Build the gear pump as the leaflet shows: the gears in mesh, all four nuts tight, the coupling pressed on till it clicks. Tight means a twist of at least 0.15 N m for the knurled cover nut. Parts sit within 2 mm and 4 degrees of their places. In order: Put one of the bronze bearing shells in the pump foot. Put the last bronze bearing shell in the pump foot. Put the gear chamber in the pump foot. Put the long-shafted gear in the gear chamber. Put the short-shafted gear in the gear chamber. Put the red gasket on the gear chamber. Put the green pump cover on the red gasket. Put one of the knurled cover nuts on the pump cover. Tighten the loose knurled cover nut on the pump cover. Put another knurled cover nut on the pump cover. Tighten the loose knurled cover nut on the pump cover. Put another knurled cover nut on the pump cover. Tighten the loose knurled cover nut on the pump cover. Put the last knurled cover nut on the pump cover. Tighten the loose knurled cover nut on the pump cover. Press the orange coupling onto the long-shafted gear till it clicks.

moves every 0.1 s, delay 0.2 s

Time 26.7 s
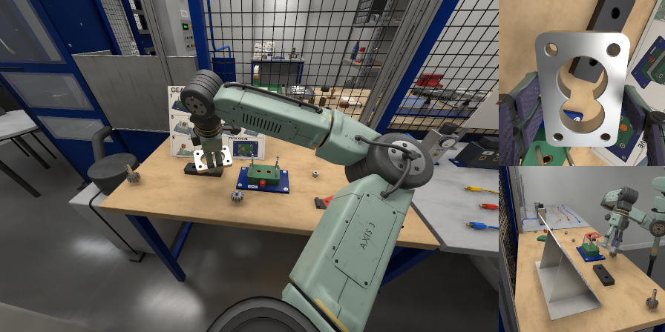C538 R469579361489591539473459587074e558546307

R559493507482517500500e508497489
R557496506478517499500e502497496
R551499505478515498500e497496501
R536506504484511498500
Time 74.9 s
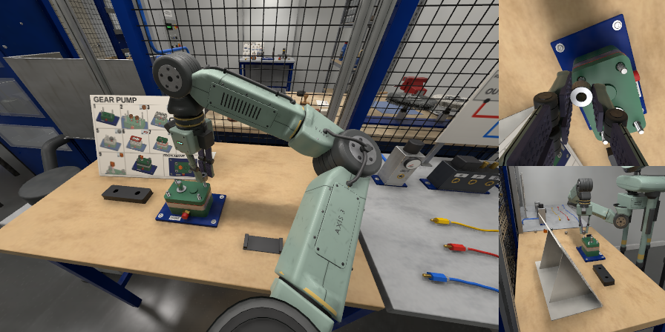C538 R464576337500600500453500412019e545550319

R499504501
R499503501
R499504500
R500505500
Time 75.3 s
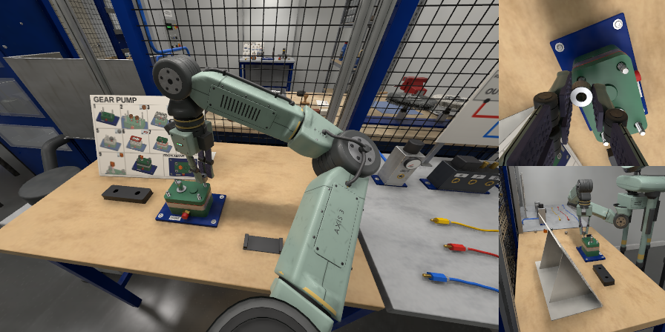C538 R464578337500600500453500412019e545551319

R500505500
R500505500
R500505500
R500505500
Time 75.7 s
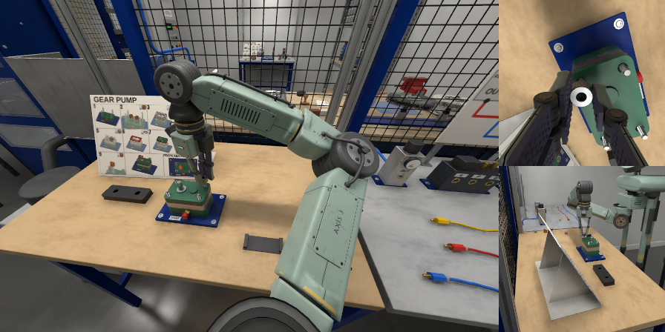C538 R463579337500600500453500412019e545552319

R500506500
R500505500e502500499
R500503500500499500500
hold
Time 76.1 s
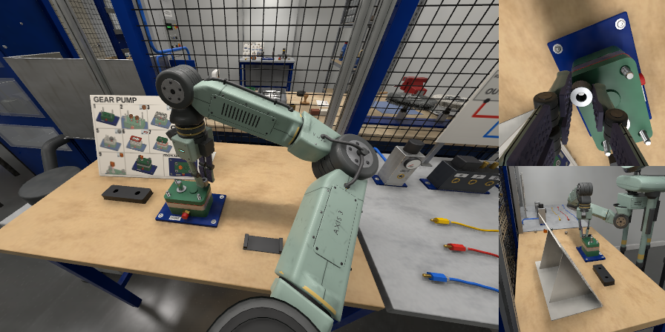C538 R464582337500600500453500412019e546553320

hold
R500502501500524500507e503490494
R500501501500549500500
R500501501500561500500e505473484
